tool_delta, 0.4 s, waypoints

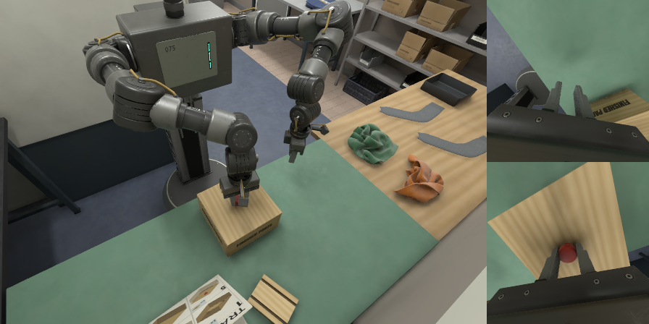R 9 677 400, 0 100 0, -94 0 -35, 31. L 207 665 585, 0 100 0, -17 0 -99, 24. Base. Camera 1639, 3 77 64, 100 -4 0

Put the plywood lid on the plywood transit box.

R499498503500500500470 L500500500 B500500500
